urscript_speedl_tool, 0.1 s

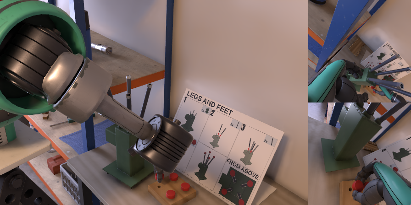R 28 818 971, 0 100 0, -3 0 100, 24, tips 15 28 124, 24 66 125, 6 68 125, -10 43 56, -22 42 51. L -225 597 1104, 79 33 -52, -30 -54 -79, 44, tips 14 -17 124, 24 -76 125, 6 -76 125, -10 -40 66, -22 -39 59. Base. Camera 897, 1 48 88, 100 -1 0

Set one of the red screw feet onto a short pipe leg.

speedl(in_tool([-0.001, 0.001, -0.021, 0.00, 0.00, 0.06]), a=5) # right
rq_move(231) # right
set_thumb([0.001, -0.017, 0.006]) # right
set_index([0.003, 0.011, 0.001]) # right
set_middle([0.000, 0.010, 0.005]) # right
set_ring([0.000, 0.000, 0.000]) # right
set_little([0.000, 0.000, 0.000]) # right
speedl(in_tool([0.000, 0.000, 0.000, 0.00, 0.00, 0.00]), a=5) # left
rq_move(138) # left
set_thumb([0.000, 0.000, 0.000]) # left
set_index([0.000, 0.000, 0.000]) # left
set_middle([0.000, 0.000, 0.000]) # left
set_ring([0.000, 0.000, 0.000]) # left
set_little([0.000, 0.000, 0.000]) # left
set_base([0.000, 0.000, 0.00])
